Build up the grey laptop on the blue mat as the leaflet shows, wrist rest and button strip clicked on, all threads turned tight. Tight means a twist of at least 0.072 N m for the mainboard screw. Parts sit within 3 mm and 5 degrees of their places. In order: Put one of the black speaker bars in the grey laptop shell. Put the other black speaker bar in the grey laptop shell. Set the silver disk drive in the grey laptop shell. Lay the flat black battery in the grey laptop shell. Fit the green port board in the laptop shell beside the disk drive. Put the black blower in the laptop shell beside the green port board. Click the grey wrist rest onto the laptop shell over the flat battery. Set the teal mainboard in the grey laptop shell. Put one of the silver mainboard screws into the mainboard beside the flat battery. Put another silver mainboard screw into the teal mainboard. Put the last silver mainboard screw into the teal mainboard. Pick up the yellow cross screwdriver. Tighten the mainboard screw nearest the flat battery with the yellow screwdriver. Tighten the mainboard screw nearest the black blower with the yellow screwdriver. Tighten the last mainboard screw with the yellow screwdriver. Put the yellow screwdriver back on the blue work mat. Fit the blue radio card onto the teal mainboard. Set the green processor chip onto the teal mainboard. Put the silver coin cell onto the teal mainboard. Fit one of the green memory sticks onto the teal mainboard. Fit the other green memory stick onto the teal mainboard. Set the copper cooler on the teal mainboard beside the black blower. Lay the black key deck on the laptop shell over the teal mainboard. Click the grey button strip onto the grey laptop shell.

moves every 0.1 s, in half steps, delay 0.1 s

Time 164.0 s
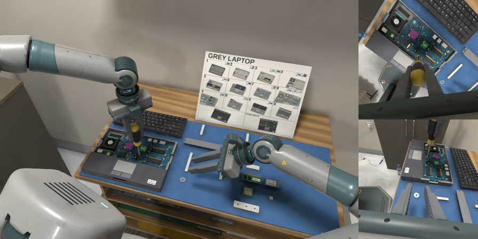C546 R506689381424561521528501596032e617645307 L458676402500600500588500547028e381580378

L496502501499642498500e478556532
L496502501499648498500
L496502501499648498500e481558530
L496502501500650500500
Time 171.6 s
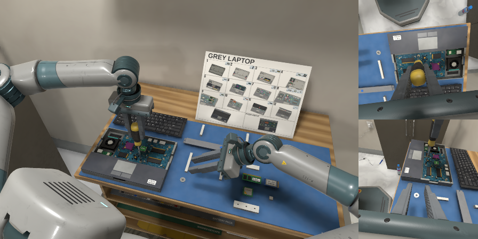C546 R506689381424561521528501596032e617645307 L459676403500600500405500532028e375612392

L497500495499642498500
L498494497499604498500
L496488498499554498500
L497486499500482500500e501488497
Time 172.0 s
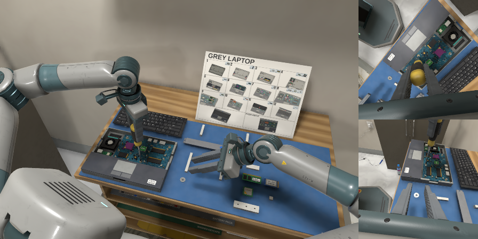C546 R506689381424561521528501596032e617645307 L459676403500600500448500585028e375617394

L497488499500420500500e501476494
L497492499501378502500e499466491
L496496501500360500500e499468491
L496498501500354500500
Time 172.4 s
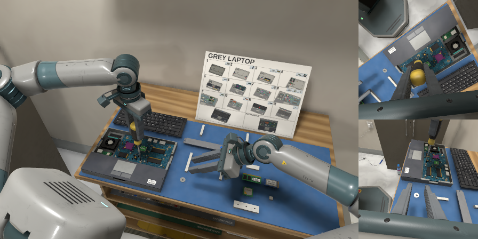C546 R506689381424561521528501596032e617645307 L459675403500600500414500551028e375613392

L494498502500352500500
L494498499500352500500e500470490
L494496499501352502500
L494496499501352502500
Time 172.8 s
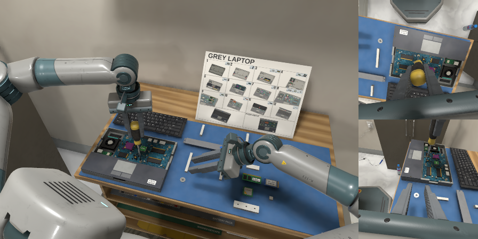C546 R506689381424561521528501596032e617645307 L458675404500600500401500483028e374610391

L495498496501352502500e504464488
L495498496500352500500
L495498496500352500500e503460486
L495498496500352500500
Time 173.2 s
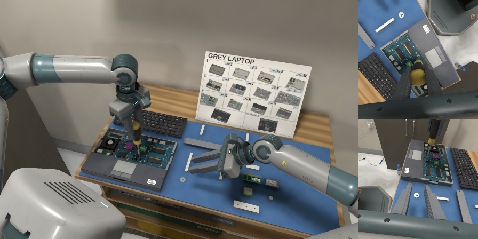C546 R506689381424561521528501596032e617645307 L458675403500600500444500417028e374604389

L495498496500352500500e506458484
L497498495500352500500
L497498495500358500500
L497504495500396500500e509474489
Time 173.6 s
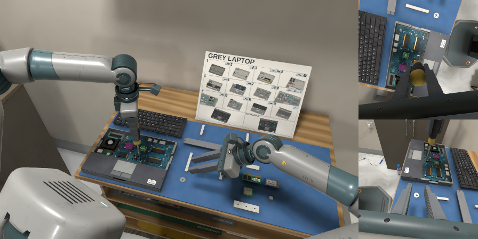C546 R506689381424561521528501596032e617645307 L458675403500600500522500402028e375597387

L498512497500440500500
hold
hold
L498502497
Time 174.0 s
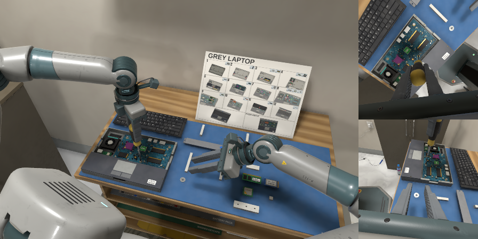C546 R506689381424561521528501596032e617645307 L458676403500600500555500416028e376594385

hold
hold
L497502499500542500500
L498502501500586500500e499532516
L498502501500622500500
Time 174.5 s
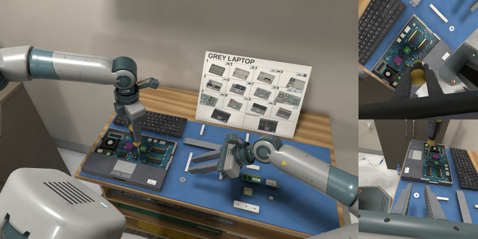C546 R506689381424561521528501596032e617645307 L458676403500600500552500415028e376594385

L498502501500636500500e496544519
L500502500500640500500
L500502500500642500500e500544517
L500502500500642500500
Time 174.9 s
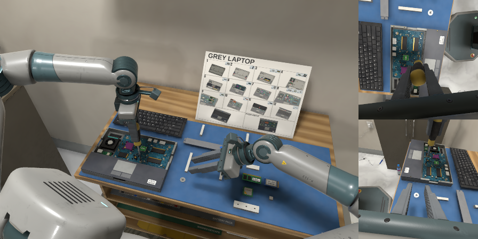C546 R506689381424561521528501596032e617645307 L458676403500600500487500401028e375600388

L500502500499642498500e499542516
L499502498499644498500
L499502498499638498500
L499502498500602500500
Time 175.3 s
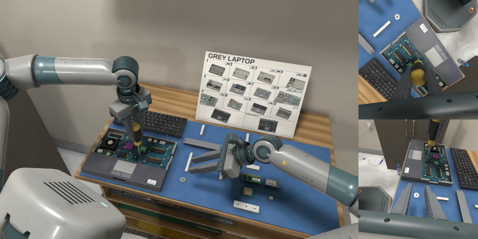C546 R506689381424561521528501596032e617645307 L458676403500600500422500437028e375606390

L499502498500560500500
hold
hold
hold
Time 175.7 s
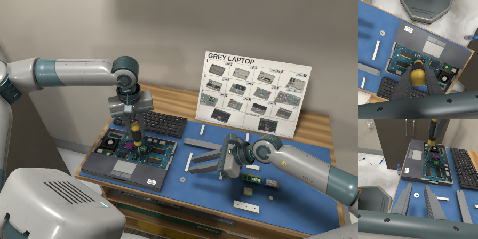C546 R506689381424561521528501596032e617645307 L459676403500600500403500474028e374609391

hold
L498478497500498500500e504486495
L496460498500486500500e503472491
L496454501500448500500e503460486
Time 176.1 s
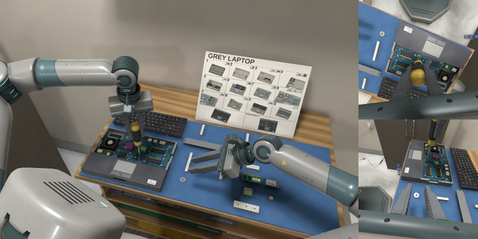C546 R506689381424561521528501596032e617645307 L459676404500600500403500475028e374609391

L491468504500406500500e500460486
L486486512500372500500e498466487
L483494521500358500500e495468486
L479496529500352500500e494470487
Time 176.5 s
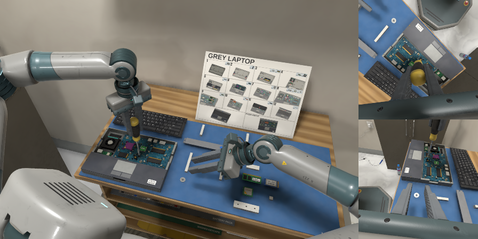C546 R506689381424561522528501596032e617645307 L458671405500600500426500432028e374603389

L475496534500352500500e493470486
L473496538500352500500e493472486
L469494543500352500500e493472486
L468494546500352500500e495474486
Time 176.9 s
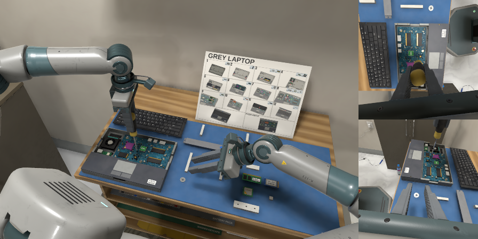C546 R506689381424561521528501596032e617645307 L454671410500600499498499400028e373598386

L466494550501352502500e498472487
L466496550501352502500e501474487
L467494551501352502500e504474488
L469494550502350499500e507476488
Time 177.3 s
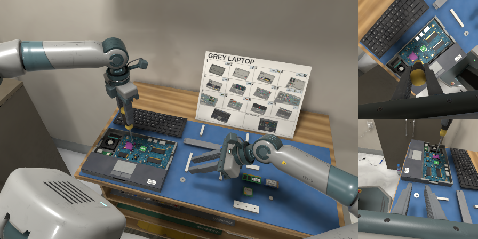C546 R506689381424561521528501596032e617645307 L449670418500600499571500430028e372593384

L469494550502352499500e509476489
L471496546502352499500e514474488
L474496544501352502500e521474488
L479496536501352502500e526472489
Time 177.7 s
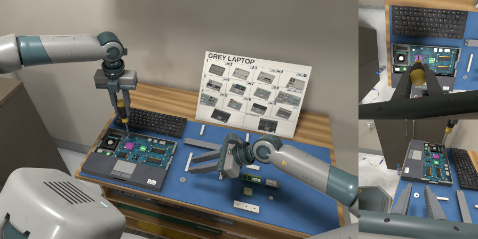C546 R506689381424561521528501596032e617645307 L444670426500600500600500504028e372589382

L483496531500352500500e528472488
L487494523502352499500e527470486
L490496517502358499500e530470487
L494496509502396499500e525478490
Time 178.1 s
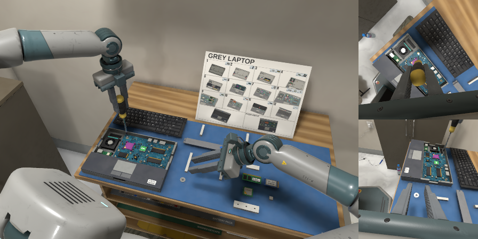C546 R506689381424561521528501596032e617645307 L442670431500600500566500575028e376584380

L495498503500440500500
hold
hold
hold
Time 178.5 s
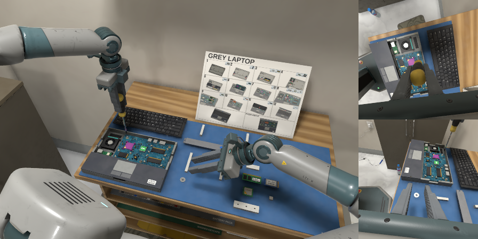C546 R506689381424561521528501596032e617645307 L442669432500600500536500593028e379581378

hold
L498506497
L499516496e496520512
L499524496e492528517
L498526497500498500500e489532520
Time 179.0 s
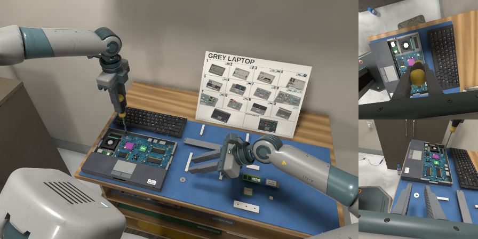C546 R506689381424561521528501596032e617645307 L442670432500600500535500594028e379581378

L498526497e491532518
L498524497e491530518
L498516497e495524513
hold
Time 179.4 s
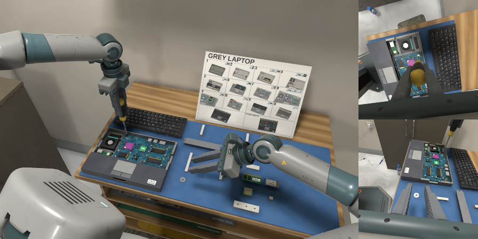C546 R506689381424561521528501596032e617645307 L442675432500600500535500594028e377586381

hold
L498502497
hold
hold
L498502497500544500500
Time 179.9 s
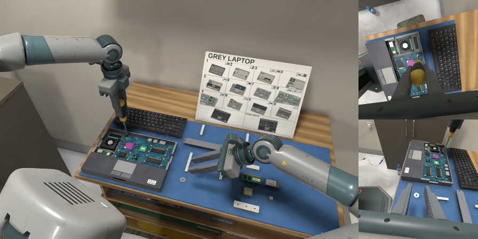C546 R506689381424561521528501596032e617645307 L442676432500600500535499594028e376587381

L496502498500588500500
L495502496500624500500e480542521
L493502497497638499500
L493502497499642498500e484540519
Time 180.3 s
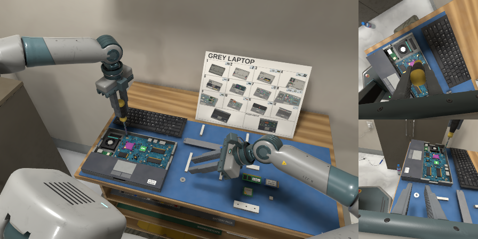C546 R506689381424561521528501596032e617645307 L442676432500600501564500576028e374590383

L493502497499644498500
L493502497500646500500
L494502499500646500500e490542517
L494502499500646500500
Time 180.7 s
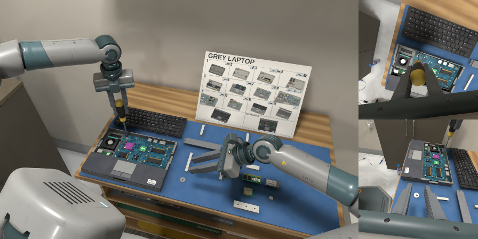C546 R506689381424561521528501596032e617645307 L441676432500600500600500510028e370596385

L494502499498646501500e493538515
L496502501500644500500
L496502501498644501500e497534514
L496502501498644501500
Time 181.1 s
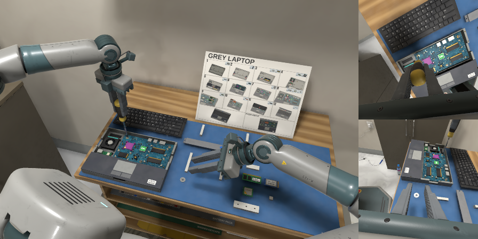C546 R506689381424561521528501596032e617645307 L441676432500600501577500436028e368601387

L496502501500646500500e502532513
L497502502500646500500
L497502502500646500500e502530511
L498502501500646500500
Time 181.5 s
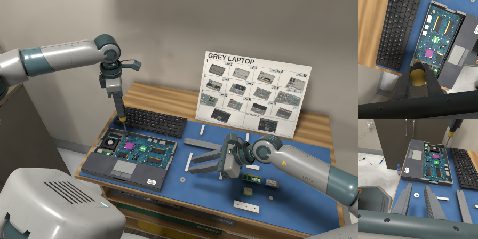C546 R506689381424561521528501596032e617645307 L441676433500600500510500400028e367606388

L498502501500646500500
L500502500501644502500e505530511
L500502500501644502500e507524510
L500502500501644502500
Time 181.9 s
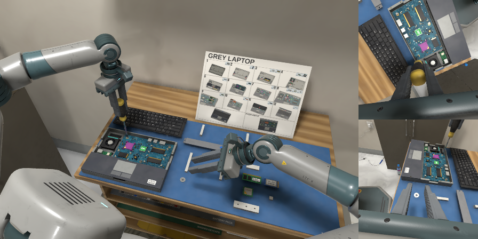C546 R506689381424561521528501596032e617645307 L441676433500600500436500423028e367611390

L502502499500646500500e508522509
L501502497500646500500
L501502497500646500500e507520507
L499502496500646500500
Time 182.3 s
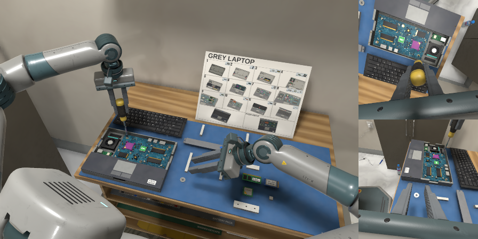C546 R506689381424561521528501596032e617645307 L442676433500600500400500490028e368614391

L499500496500638500500
L499494496500602500500
L498488497500552500500
L496486498500480500500e506486498
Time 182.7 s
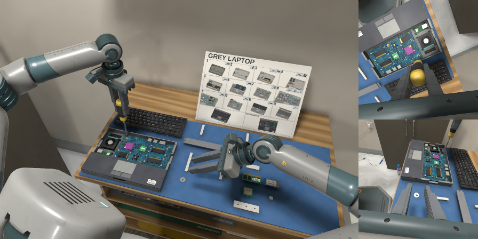C546 R506689381424561521528501596032e617645307 L442676433500600500420500560028e368617392

L497486499501420502500e507478495
L497492499501378502500e503476493
L496496501501362502500e504482495
L493498500500356500500
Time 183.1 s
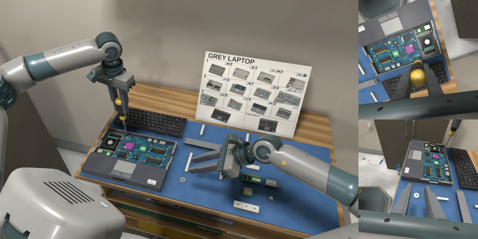C546 R506689381424561521528501596032e617645307 L442674433500600500407500538028e368614391

L494498499502354499500e502482496
L493498497500354500500
L493498497500354500500e503476493
L495496496500354500500
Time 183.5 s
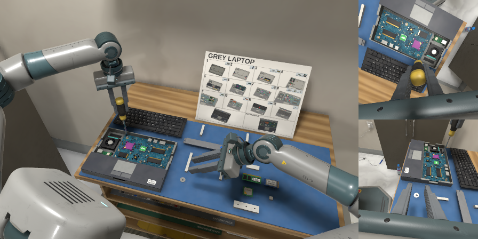C546 R506689381424561521528501596032e617645307 L441674434500600500408500461028e368611390

L495498496500352500500
L494498495500352500500e503476493
L495498493500354500500e504474492
L495498493500354500500e506470491
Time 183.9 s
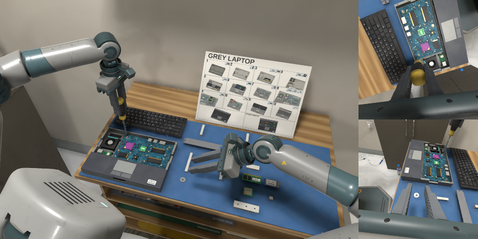C546 R506689381424561521528501596032e617645307 L441674433500600500465500407028e368608389

L498496494500354500500e509472492
L498496494500352500500
L498498494500352500500e512472492
L498498494500352500500
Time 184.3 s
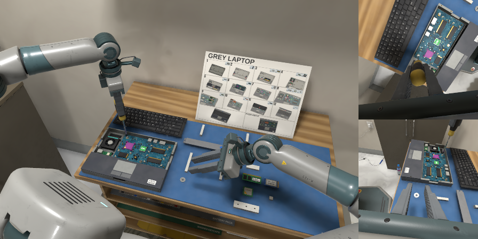C546 R506689381424561521528501596032e617645307 L441674433500600500542500409028e368603387

L499498496500354500500e515468490
L501496494500354500500
L502498496500354500500e519466489
L502496496500352500500
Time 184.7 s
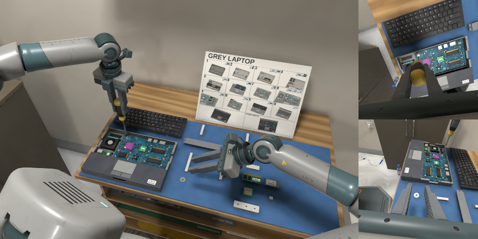C546 R506689381424561521528501596032e617645307 L441674432500600500595500467028e370598386

L502498499500352500500e523466487
L502496499500352500500
L502500499500360500500e525468487
L502504499502398499500
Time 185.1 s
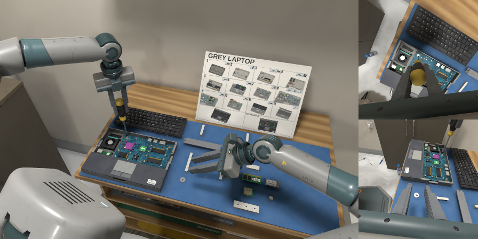C546 R506689381424561521528501596032e617645307 L441674432500600500589500546028e373592384

L499512498
L496512498
L496508498
L498502497499498498500
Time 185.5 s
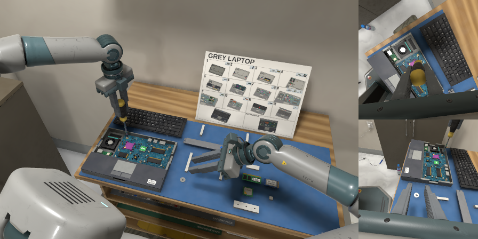C546 R506689381424561521528501596032e617645307 L442676432500600500561500580028e374589382

L499502498
hold
hold
L498502497500544500500
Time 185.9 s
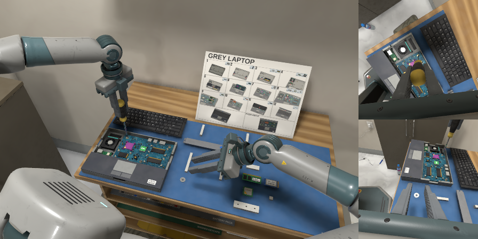C546 R506689381424561521528501596032e617645307 L442676432500600500560500580028e374589382

L496502498500590500500e490528514
L495502496500628500500
L493502497499642498500e482540517
L493502497499646498500
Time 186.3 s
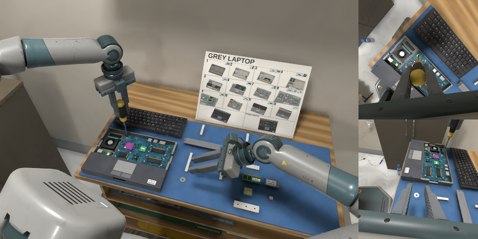C546 R506689381424561521528501596032e617645307 L442676432500600500584500555028e373592384

L494502499499648498500
L494502499500650500500e487542516
L494502499500650500500
L494502499500650500500e493538515
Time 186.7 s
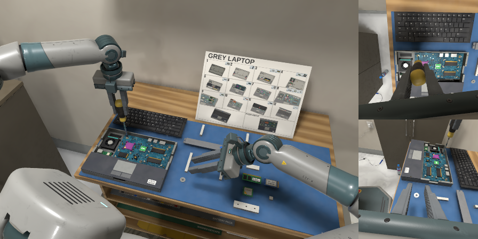C546 R506689381424561521528501596032e617645307 L441676432500600500598500479028e370598386

L496502501500648500500
L496502501500648500500e497536514
L497502502498648501500
L497502502500650500500e499534513
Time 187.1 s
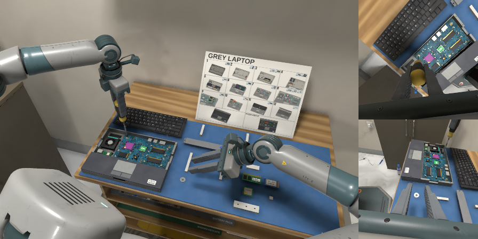C546 R506689381424561521528501596032e617645307 L441676432500600500553500415028e368603388

L497502502500650500500
L497502502499650498500e501532512
L498502501500648500500
L498502501500648500500
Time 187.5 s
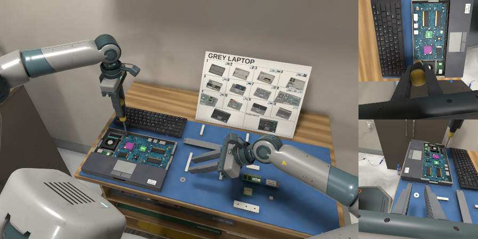C546 R506689381424561521528501596032e617645307 L441676433500600500475500403028e367608389

L500502500500648500500e505528511
L500502500500650500500
L499502498500650500500e506522508
L501502497502650499500
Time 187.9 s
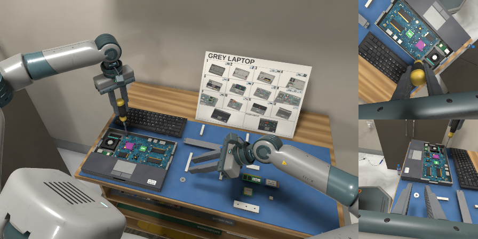C546 R506689381424561521528501596032e617645307 L441676433500600500413500450028e367612390

L501502497502648499500
L501502497500648500500e505522507
L499500496500642500500
L499494496500606500500
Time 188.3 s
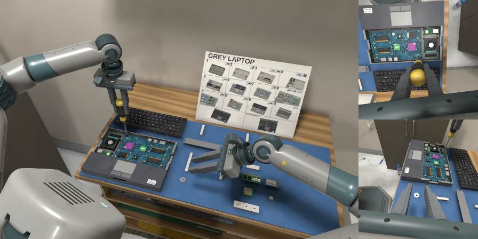C546 R506689381424561521528501596032e617645307 L442676433500600500404500528028e368615391

L498488497500554500500
L496486498500482500500
L497488499500420500500e505484497
L497492499500380500500e504480495
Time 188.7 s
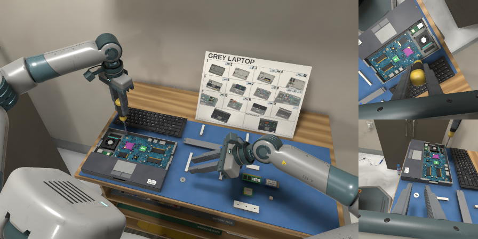C546 R506689381424561521528501596032e617645307 L442675433500600500423500563028e368616392

L496496501501362502500e504480495
L494496499501356502500
L494498499501354502500e501482494
L493498497500352500500
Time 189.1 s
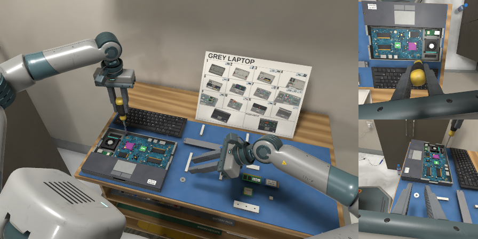C546 R506689381424561521528501596032e617645307 L441674433500600500400500500028e368613391

L493498497500352500500e503476493
L495496496500352500500
L494498495500354500500e504472492
L497498495500354500500e504474492
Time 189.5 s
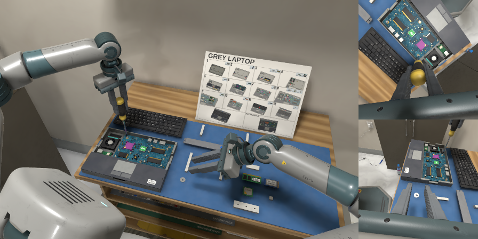C546 R506689381424561521528501596032e617645307 L441674433500600500431500428028e368609390

L497498495500354500500
L497498495500354500500
L497496495500354500500e507474493
L498498494500352500500
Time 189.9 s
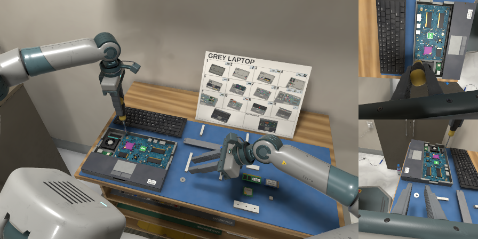C546 R506689381424561521528501596032e617645307 L441674433500600500504500400028e368605388

L498498494500352500500e512466489
L500498493500352500500
L499496496500354500500
L499496496500354500500e517468489
